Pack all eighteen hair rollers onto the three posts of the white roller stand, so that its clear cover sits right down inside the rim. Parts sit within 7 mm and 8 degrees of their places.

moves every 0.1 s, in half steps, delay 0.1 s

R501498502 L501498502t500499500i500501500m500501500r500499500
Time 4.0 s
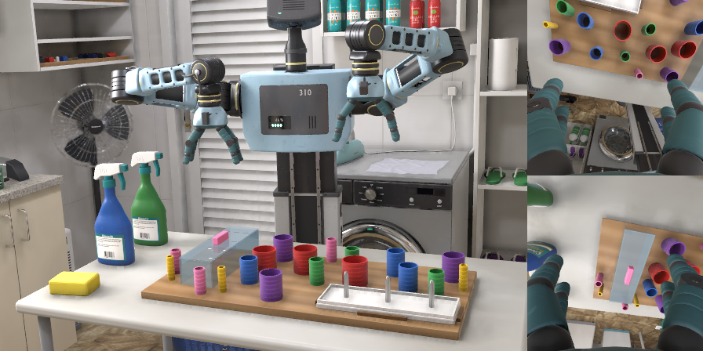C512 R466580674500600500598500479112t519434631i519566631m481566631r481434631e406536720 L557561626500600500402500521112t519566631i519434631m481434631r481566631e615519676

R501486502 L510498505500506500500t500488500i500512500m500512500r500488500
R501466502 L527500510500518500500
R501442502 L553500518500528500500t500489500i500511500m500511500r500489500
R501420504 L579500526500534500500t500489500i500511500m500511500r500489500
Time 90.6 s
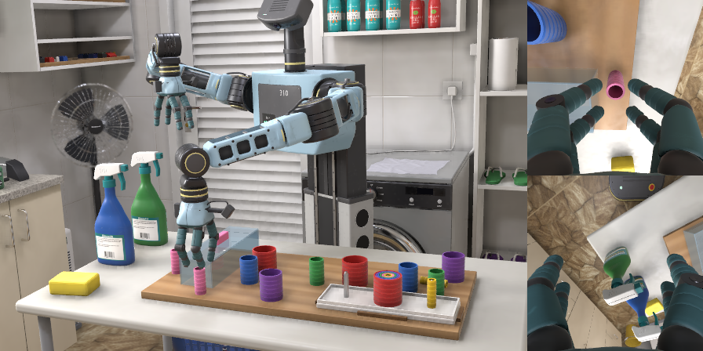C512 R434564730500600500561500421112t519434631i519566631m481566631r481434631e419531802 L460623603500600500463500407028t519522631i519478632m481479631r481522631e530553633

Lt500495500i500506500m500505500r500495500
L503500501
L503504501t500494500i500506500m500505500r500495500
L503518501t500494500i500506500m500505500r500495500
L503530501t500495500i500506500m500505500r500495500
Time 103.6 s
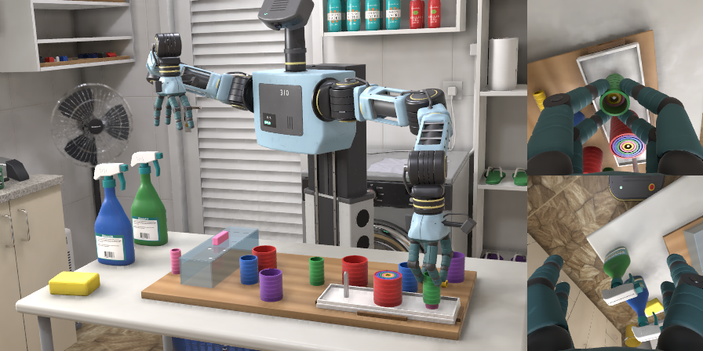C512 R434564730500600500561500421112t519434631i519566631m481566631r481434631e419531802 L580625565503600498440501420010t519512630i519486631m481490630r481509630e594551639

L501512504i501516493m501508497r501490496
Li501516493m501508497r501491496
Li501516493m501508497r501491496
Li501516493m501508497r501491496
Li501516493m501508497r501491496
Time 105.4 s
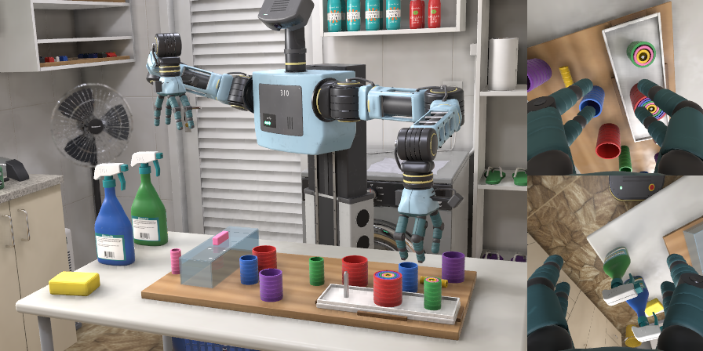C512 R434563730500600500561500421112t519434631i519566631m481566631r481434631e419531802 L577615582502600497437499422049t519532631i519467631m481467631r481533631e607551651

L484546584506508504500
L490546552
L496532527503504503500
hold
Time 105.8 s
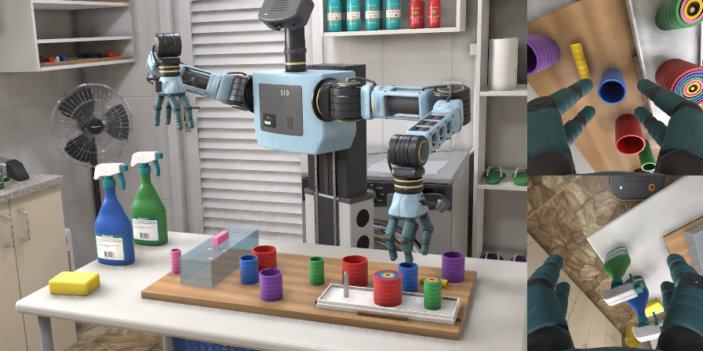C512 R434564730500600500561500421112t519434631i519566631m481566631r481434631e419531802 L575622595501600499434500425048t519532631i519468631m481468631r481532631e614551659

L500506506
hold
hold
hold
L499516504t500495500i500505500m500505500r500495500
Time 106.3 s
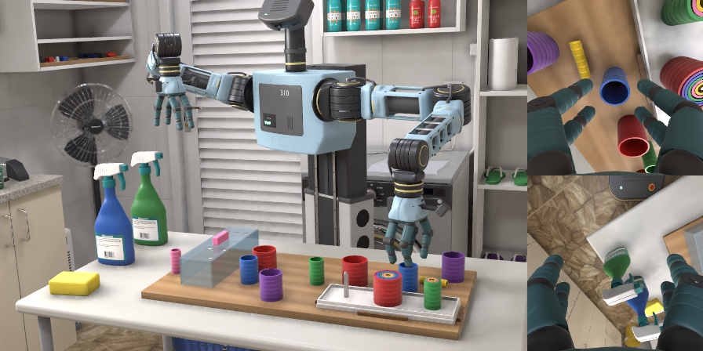C512 R434564730500600500561500421112t519434631i519566631m481566631r481434631e419531802 L575623595500600500434500425048t519532631i519468631m481468631r481532631e614551659

L499530504500502500500
L499538504i500505500
L501536504t500496500i500505500m500505500r500496500
L501524504t500496500i500505500m500505500r500496500
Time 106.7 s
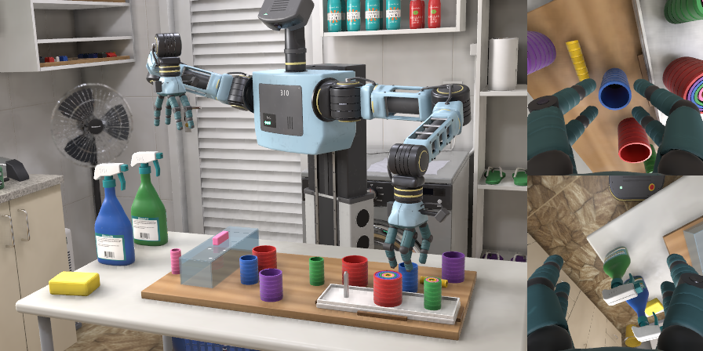C512 R434564730500600500561500421112t519434631i519566631m481566631r481434631e419531802 L575627596500600500433500426040t519528631i519472631m481471631r481529631e613551658

Lt500496500i500505500r500496500
Lt500496500i500505500m500505500r500496500
L499500503t500496500i500505500m500504500r500496500
L499498503t500496500i500505500m500504500r500496500
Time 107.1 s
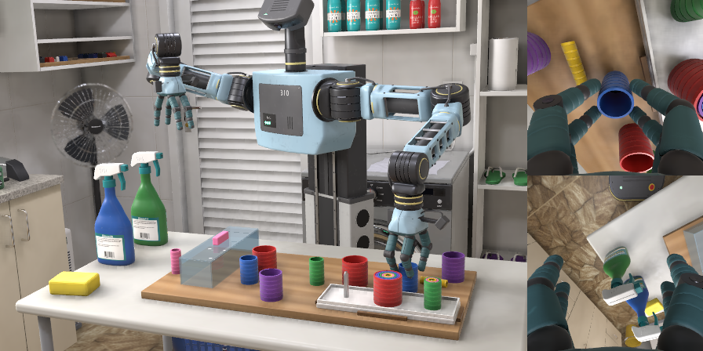C512 R434564730500600500561500421112t519434631i519566631m481566631r481434631e419531802 L575630596500600500433500426030t519523631i519477631m481476631r481524631e613551658

L499494503t500496500i500505500m500504500r500496500
L501480502t500501500i500501500m500504500r500496500e504504507
L500460500t500499500i500504499r500497500e505506509
L502428493500502500500t500495498i500510496m500509497r500491497
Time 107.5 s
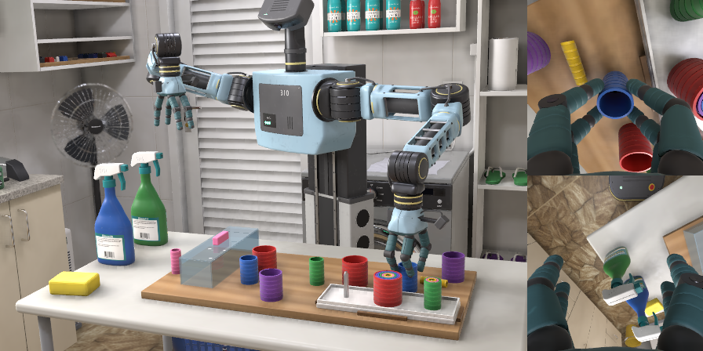C512 R434564730500600500561500421112t519434631i519566631m481566631r481434631e419531802 L575629596500600500433500426024t519520631i519480632m481479631r481522631e613551658

L504400482500504500500t500492497i500512495m500511496r500489496
L510388456500506500500t500492498i500513496m500512496r500487496
L516394429500506500500t500492497i500513495m500512495r500486495
L521420400500506500500t499491497i500514495m500514495r500485495
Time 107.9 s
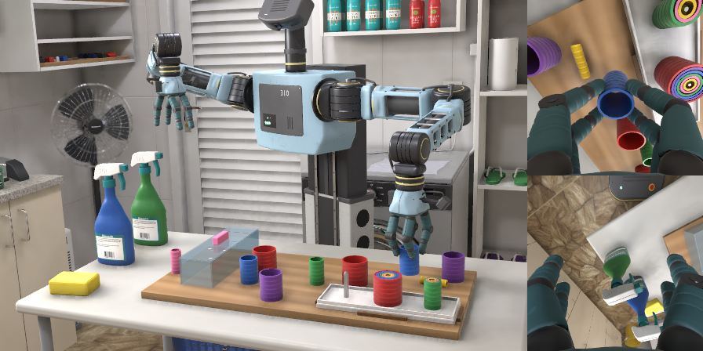C512 R434563730500600500561500421112t519434631i519566631m481566631r481434631e419531802 L575617593500600500432500427020t519519630i519482630m481481631r481520630e614551659

L524450380500506500500
L523482378500508500500
L522502391499508498500
L515514421
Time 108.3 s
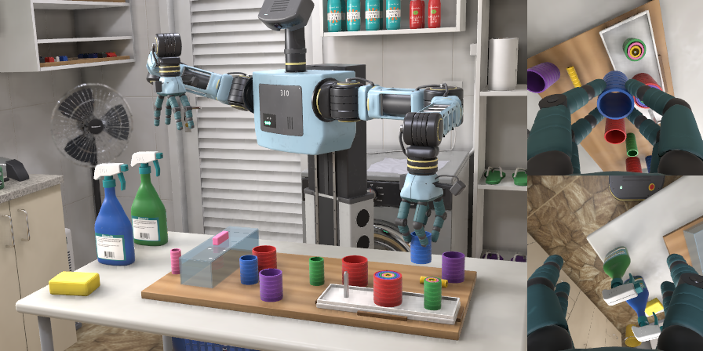C512 R434564730500600500561500421112t519434631i519566631m481566631r481434631e419531802 L578607576499600501429500429020t519518630i519482630m481482630r481520630e605550648

L511518452497506497500
L507516477
hold
Lt500493498i500512496m500511496r500488496
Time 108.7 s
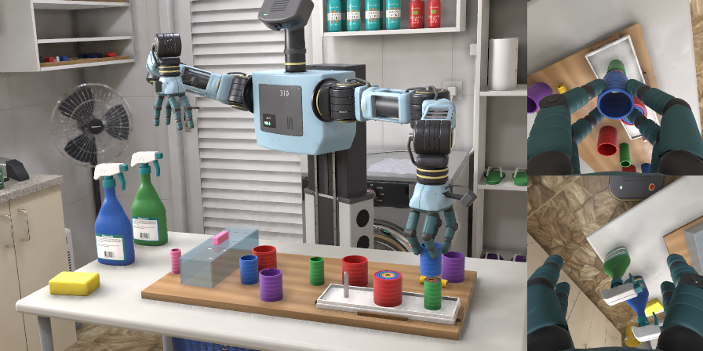C512 R434564730500600500561500421112t519434631i519566631m481566631r481434631e419531802 L580610566500600501427501432020t519518630i519482630m481482630r481520630e596550641

Lt500495499i500509497m500509497r500491497
hold
hold
L503502501501500502500
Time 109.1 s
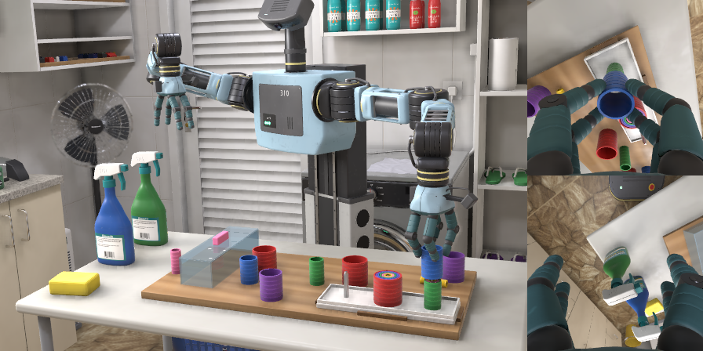C512 R434564730500600500561500421112t519434631i519566631m481566631r481434631e419531802 L580611565500600500427500432020t519519630i519482630m481482630r481520630e596550640

L504510501501500504500
L504518501
L503526501
L501538502
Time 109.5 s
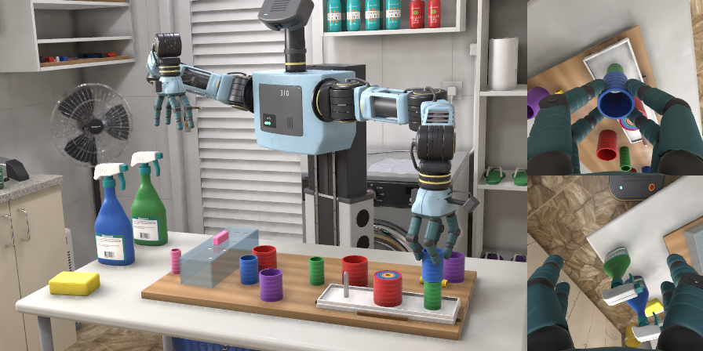C512 R434564730500600500561500421112t519434631i519566631m481566631r481434631e419531802 L581612565499600501427500432020t519519630i519482630m481482630r481520630e595550640

L499550504
L499560504
L499564504t499493497i500511496m500510496r500488496
L499554504t499492498i500513496m500512496r500487496
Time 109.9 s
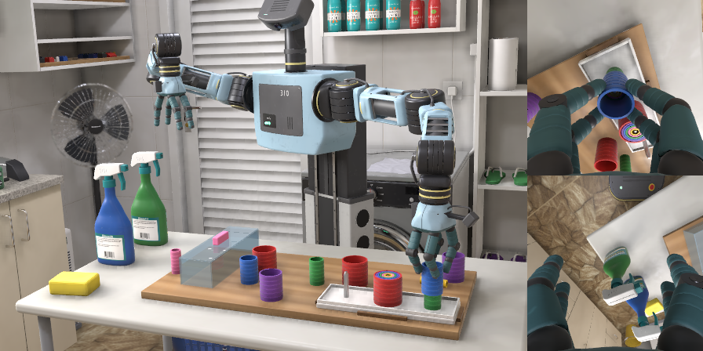C512 R434564730500600500561500421112t519434631i519566631m481566631r481434631e419531802 L580620565499600501427500432020t519519630i519482630m481482630r481520630e594551639

L498540505t499491497i500514495m500514495r500485495
L498522505
L499510504t500493498i500512496m500511496r500488496
Lt500495498i500509497m500509497r500491497
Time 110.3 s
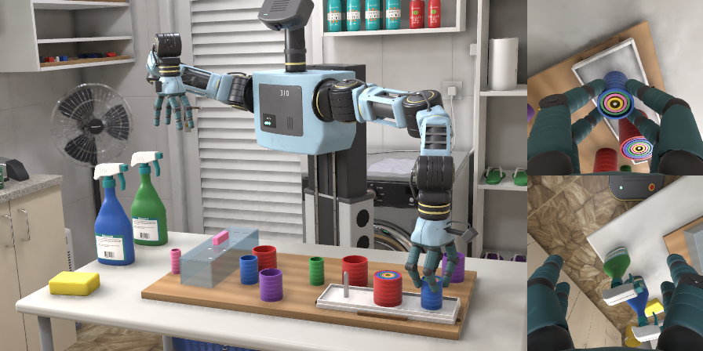C512 R434564730500600500561500421112t519434631i519566631m481566631r481434631e419531802 L580627565499600501427500432020t519518630i519482631m481482630r481519630e593552638

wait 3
Lt500497500i500505499m500505499r500495499
L499494503t500500501i500499500m500499500r500499500
L499484503t500502500i500498500m500498500r500502500
L499472503t500504500i500496500m500496500r500504500
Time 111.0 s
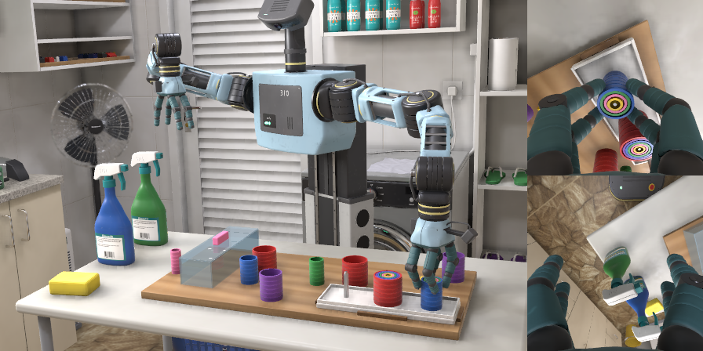C512 R434564730500600500561500421112t519434631i519566631m481566631r481434631e419531802 L580627565499600501427500432022t519519631i519481631m481480631r481521631e593552638

L501454504t500511500i500488500m500489500r500511500
L503440509t499518500i500480500m500481500r500518500
L517440537t499513500i500485500m500486500r500513500
Re499500498 L532448569500502500500e571494560
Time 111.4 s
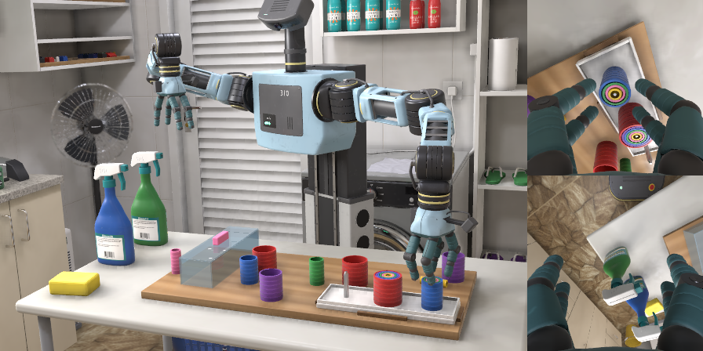C512 R434564730500600500561500421112t519434631i519566631m481566631r481434631e419531802 L580620566499600501427499432049t519533631i519468631m481468631r481533631e594551639

L549464599502504499500i500498500r500502500
L557478618500506500500
L561490629502506499500
L562496631502506499500e579496619
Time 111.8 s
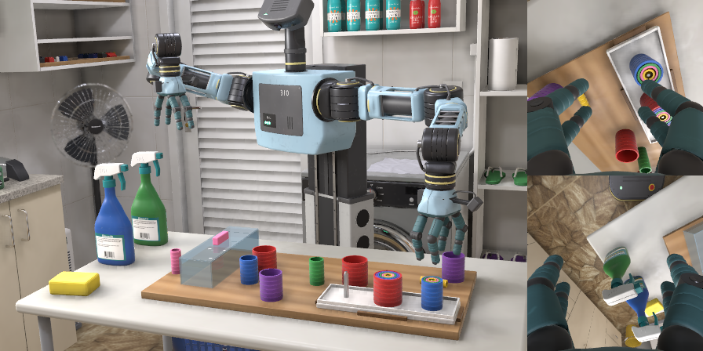C512 R434563730500600500561500421112t519434631i519566631m481566631r481434631e419531802 L587615579499600500425499433057t518536631i519463631m481463631r481537631e607550650

L560502632502506499500e567494621
L559512630502506499500e556498620
L556526618503506501500
L548538602503506501500
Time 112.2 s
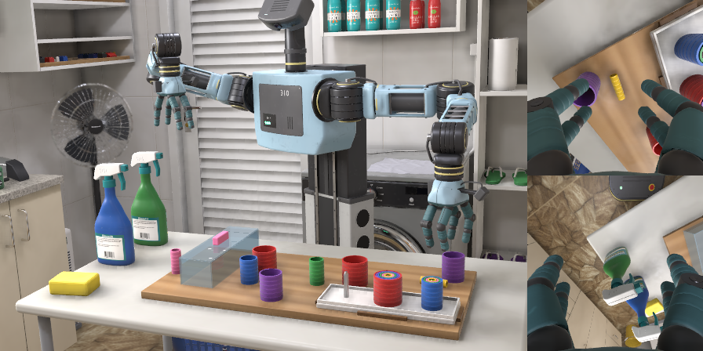C512 R434563730500600500561500421112t519434631i519566631m481566631r481434631e419531802 L597615598500600499423500436057t518536631i519463631m481463631r481537631e619549668

L534542573
L519540544500504500500
L510528524
hold
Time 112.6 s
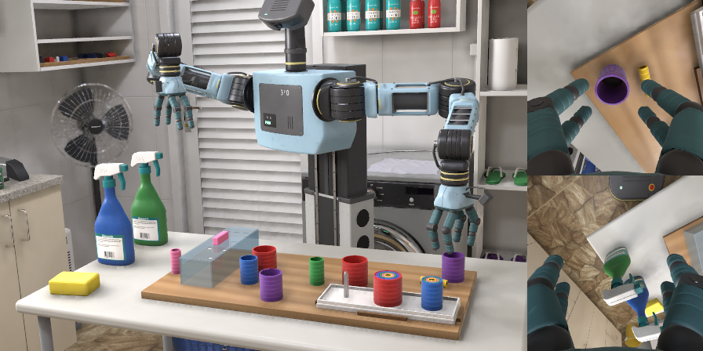C512 R434563730500600500561500421112t519434631i519566631m481566631r481434631e418531801 L603622608500600500422500438057t518536631i519463631m481463631r481537631e623549680

hold
hold
hold
hold
L499516503t500495500i500505500m500505500r500495500
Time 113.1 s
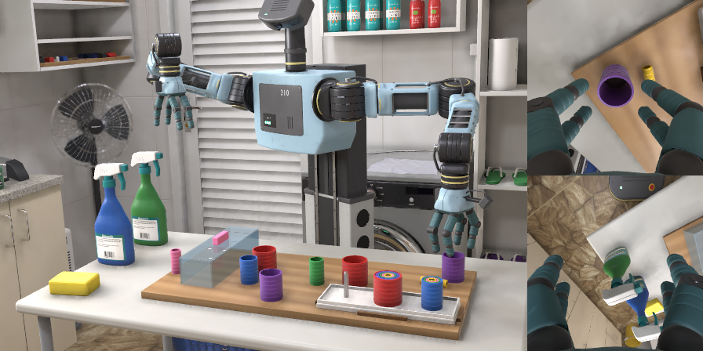C512 R434564730500600500561500421112t519434631i519566631m481566631r481434631e419531802 L603623609500600500422500438057t518536631i519463631m481463631r481537631e623549681

L499530503e499510492
Re500500500 L499540503t500495500i500505500m500505500r500495500e499514490
L501536502t500495500i500505500m500505500r500495500
L501524502t500495500i500505500m500505500r500495500
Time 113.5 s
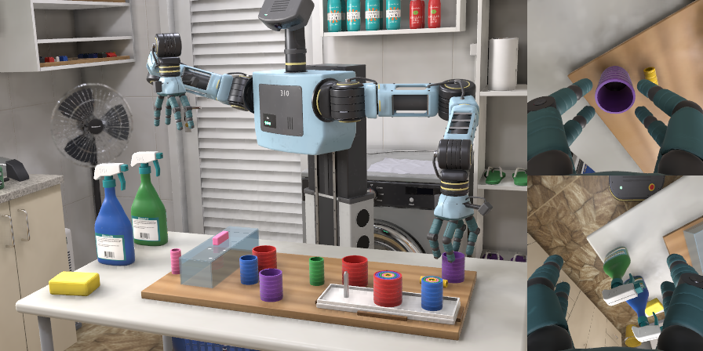C512 R434564730500600500561500421112t519434631i519566631m481566631r481434631e419531801 L603627609500600500422500438048t518532631i519468631m481468631r481533631e623550680

L501512502500502500500t500496500i500505500m500505500r500495500
Lt500496500i500505500m500505500r500495500
Lt500496500i500505500m500505500r500495500
Lt500496500i500506500m500505500r500495500
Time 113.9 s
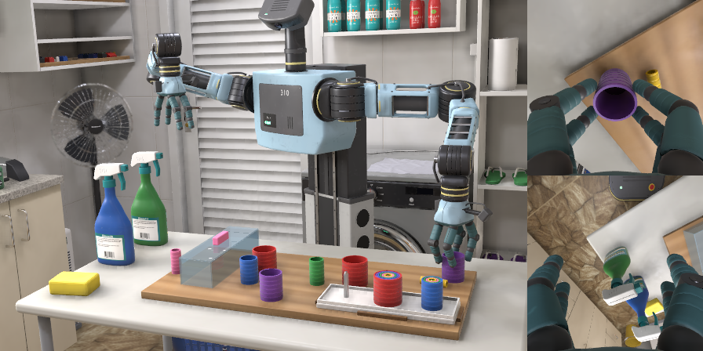C512 R434564730500600500561500421112t519434631i519566631m481566631r481434631e419531802 L603630609500600500421500438037t518526631i519473631m481473631r481527631e623551679

L501494502t500501500i500506500m500501500r500495500
L501480502t500499500i500503499m500502500r500498500
L501462502t500494499i500509497m500509498r500492498
L498432501t500489497i500514495m500515495r500485495e504490511
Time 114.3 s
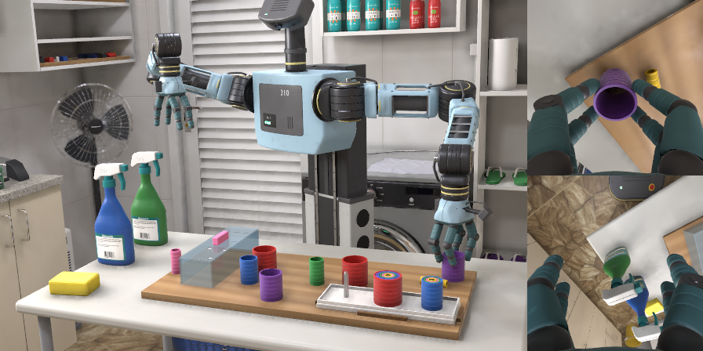C512 R434564730500600500561500421112t519434631i519566631m481566631r481434631e419531802 L603629609500600500421500439034t518526631i519475632m481474631r481525631e623551679

Re501498502 L494406494500502500500t500489497i500516495m500517495r500483495e503486508
Re501498502 L485390474500504500500r500483495e497486486
L474392448i500516495r500484495
L459416419500506500500
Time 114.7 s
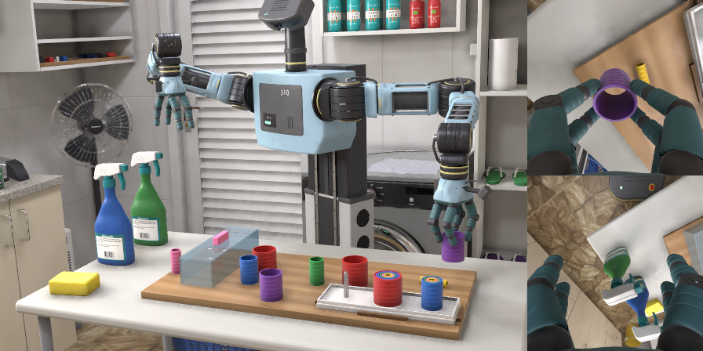C512 R434564730500600500561500421112t519434631i519566631m481566631r481434631e419531802 L602615607500600500420500439031t519524630i519477631m481476631r481524631e623549680

L447446396
L438472382500506500500
L436488374
L433496373500506500500
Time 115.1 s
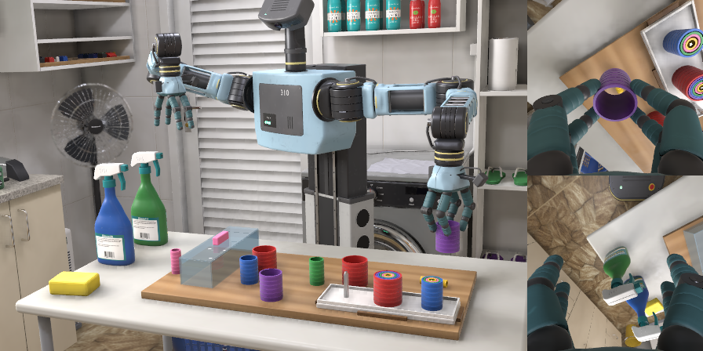C512 R434564730500600500561500421112t519434631i519566631m481566631r481434631e419531802 L594607592500600501419500442031t519524630i519477631m481476631r481524631e618547667

L434502375
L440508387497506499500
L448514404
L463518430496504499500
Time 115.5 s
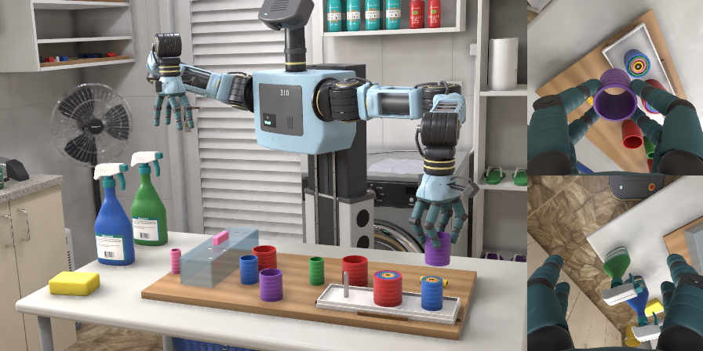C512 R434564730500600500561500421112t519434631i519566631m481566631r481434631e419531802 L584607573500600502417501444031t519524630i519477631m481476631r481524631e605548648

L476518455496504499500
L488514479
hold
hold
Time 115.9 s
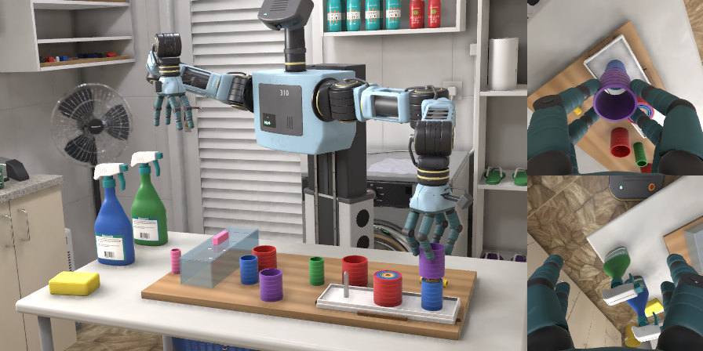C512 R434564730500600500561500421112t519434631i519566631m481566631r481434631e419531802 L580610565500600501416500445031t519524630i519477631m481476631r481524631e596549641

hold
hold
L500504500
L502508499
L503518501
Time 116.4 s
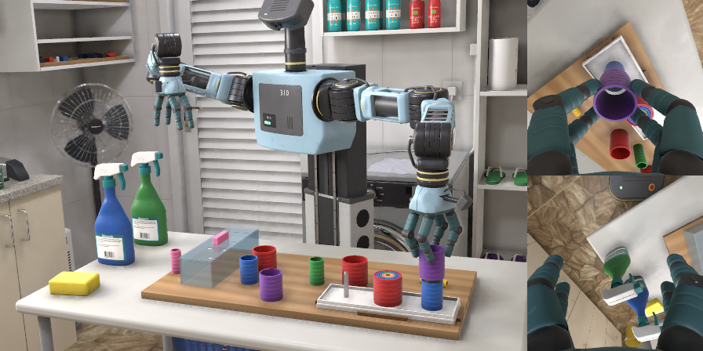C512 R434564730500600500561500421112t519434631i519566631m481566631r481434631e419531802 L580611565500600500416500445031t519524630i519477631m481476631r481524631e596550640

L501524502
L499538504
L499550504
L499560504
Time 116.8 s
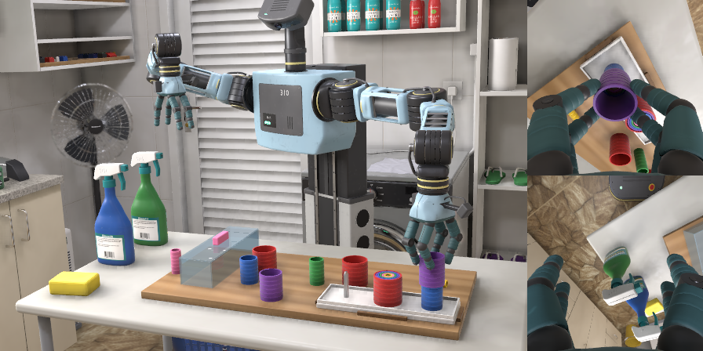C512 R434564730500600500561500421112t519434631i519566631m481566631r481434631e419531802 L580615565500600500416500445031t519524630i519477631m481476631r481524631e595550640

L499564503
L501554502
L501540502
L501522504
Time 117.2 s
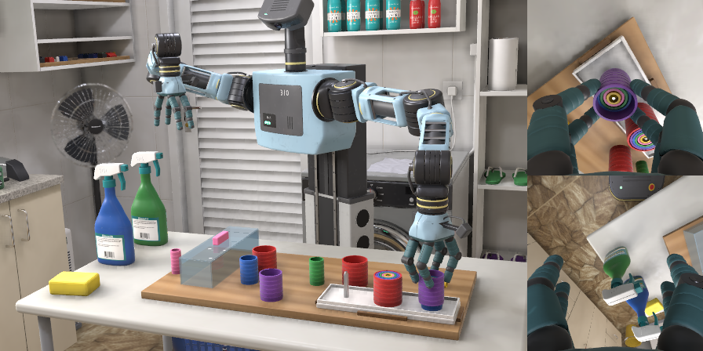C512 R434564730500600500561500421112t519434631i519566631m481566631r481434631e419531802 L580625565500600500416500445031t519524630i519477631m481476631r481524631e593551639

L499510504
hold
hold
hold
Lt500495499i500508498m500508498r500492498
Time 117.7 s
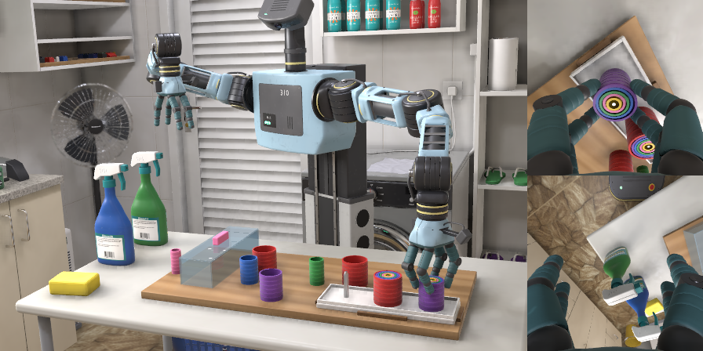C512 R434564730500600500561500421112t519434631i519566631m481566631r481434631e419531802 L580627565500600500416500445031t519524630i519477631m481476631r481524631e593552638

L501494502t500501500i500501500m500499500r500501500
L501484502t500502500i500498500m500498500r500502500
L501472502t500504500i500496500m500496500r500504500
L499452504t500510500i500489500m500490500r500510500
L495438510t500518500i500481500m500482500r500518500
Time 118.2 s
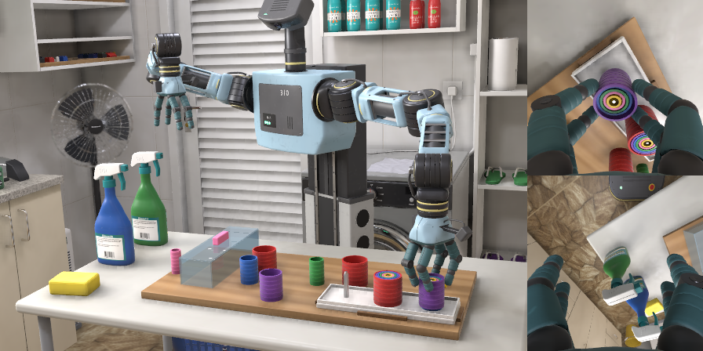C512 R434564730500600500561500421112t519434631i519566631m481566631r481434631e419531802 L580625565500600500416500445037t519527631i519473631m481473631r481527631e593552639

L474438536500502500500t500513500i500486500m500486500r500514500
Re500500500 L449448566r500508500e550490540
L427464595500504500500m500497500e557492548
L414478612502506499500e553496549
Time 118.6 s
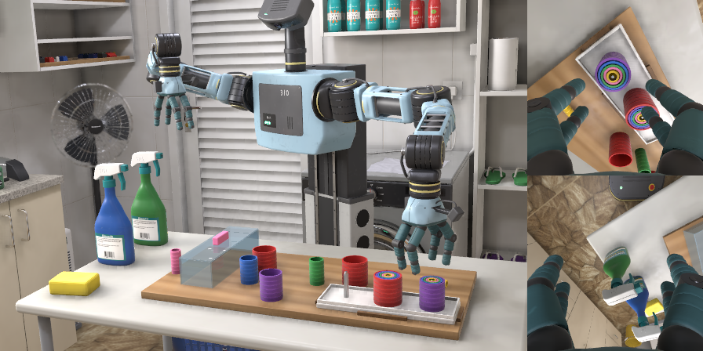C512 R434564730500600500561500421112t519434631i519566631m481566631r481434631e419531802 L576616570500600499416500446067t519542631i519459631m481459631r481541631e598549642

L408490620503506501500
L407496623503506501500
L406504621503506501500
L408512620503506501500
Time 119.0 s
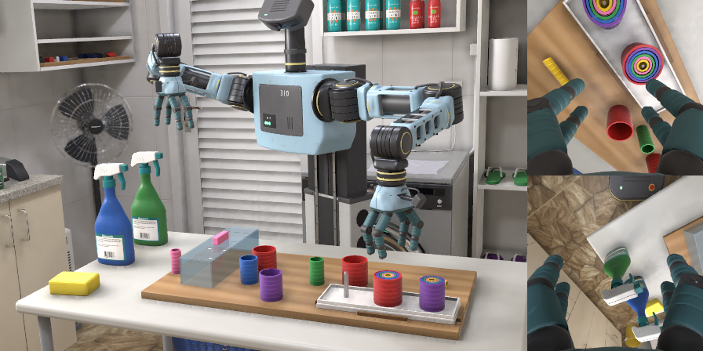C512 R434564730500600500561500421112t519434631i519566631m481566631r481434631e419531802 L562614588501600499414500449067t519542631i519458631m481458631r481541631e606549649

L416526611503506501500
L428538597503506501500
L448544571
L467542545503504501500e497510492
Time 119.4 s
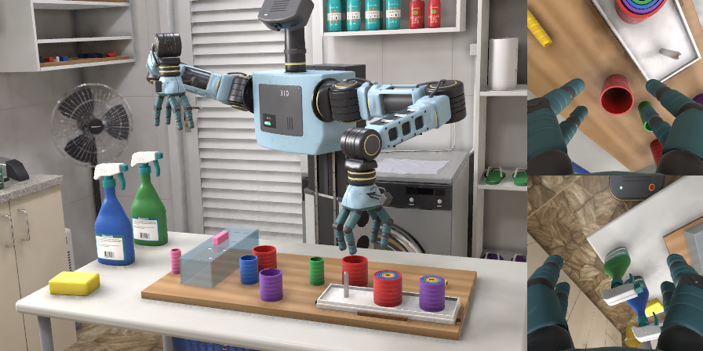C512 R434564730500600500561500421112t519434631i519566631m481566631r481434631e419531802 L550618604501600499413500451067t519542631i519458631m481458631r481541631e608547652

L485530524e496510495
hold
hold
hold
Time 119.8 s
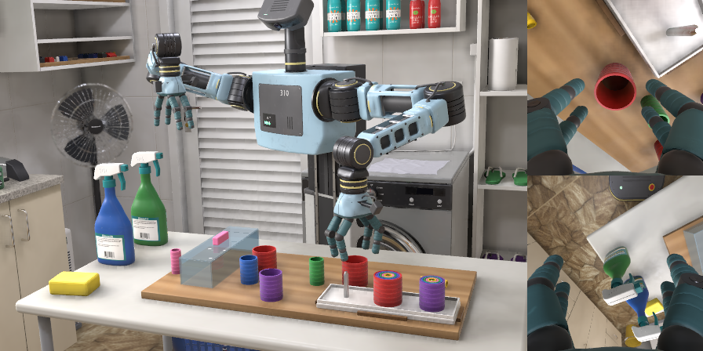C512 R434564730500600500561500421112t519434631i519566631m481566631r481434631e419531802 L548623608501600500412500452067t519542631i519458631m481458631r481541631e608548651

hold
hold
L499514503t500494500i500505500m500505500r500495500
L499530503
L499538503i500505500m500505500
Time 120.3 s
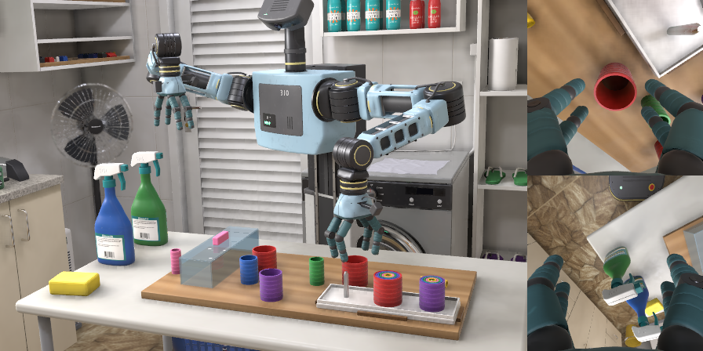C512 R434564730500600500561500421112t519434631i519566631m481566631r481434631e419531802 L547624608500600500412500453063t519539631i519460631m481460631r481540631e608549651

L499536503t500495500i500505500m500505500r500495500
L501524504t500495500i500505500m500505500r500495500
L501512504t500495500i500505500m500505500r500495500
L501504504t500495500i500505500m500505500r500495500
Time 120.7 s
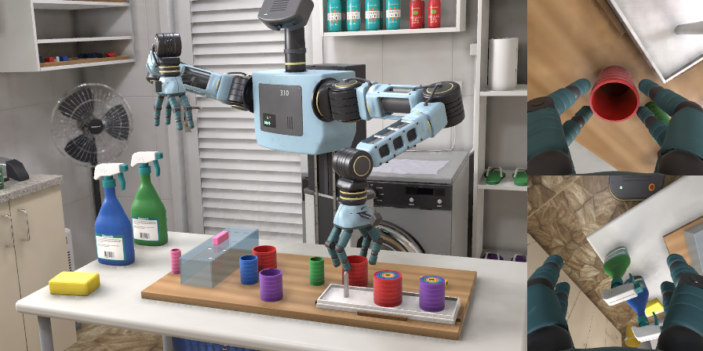C512 R434564730500600500561500421112t519434631i519566631m481566631r481434631e419531802 L547629608501600500412501453051t519533631i519466631m481465631r481534631e606549649

Lt500495500i500505500m500505500r500495500
Lt500495500i500505500m500505500r500495500
L501494502t500501500i500501500m500501500r500495500
L501480502t500498499i500504499m500504499r500496499
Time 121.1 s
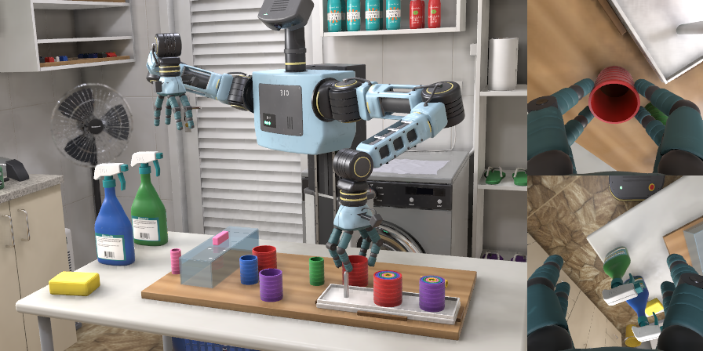C512 R434564730500600500561500421112t519434631i519566631m481566631r481434631e419531802 L547630608500600500412500453043t519529631i519469631m481469631r481530631e606549649

L502460499t500494499i500511498m500511498r500490498
L508432493501502502500t500489498i500517496m500517496r500485496
L517408481500504500500t500489498i500518496m500518496r500483496
L533398461
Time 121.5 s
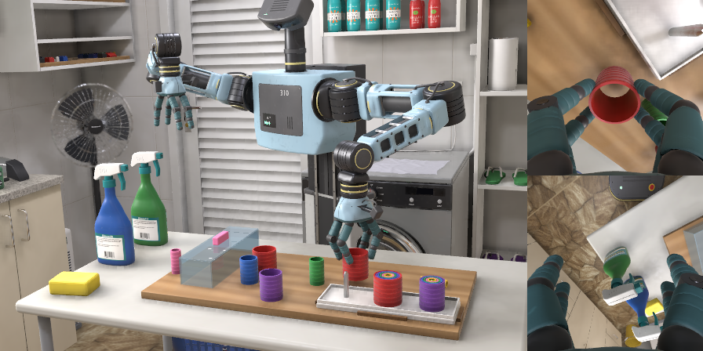C512 R434564730500600500561500421112t519434631i519566631m481566631r481434631e419531802 L548624607500600500412500453041t519528631i519471631m481470631r481529631e607548650

L551402440500506500500i500516496m500516496r500484496
L567420418
L579442403500506500500e491508486
L586464394
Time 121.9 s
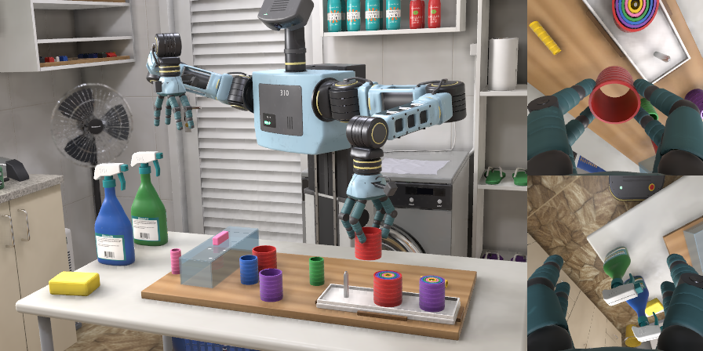C512 R434564730500600500561500421112t519434631i519566631m481566631r481434631e419531802 L555610598500600500411500455040t519527631i519471631m481471631r481528631e609547652

L591480390500506500500
L593492390
L591500390499506498500
L584508401
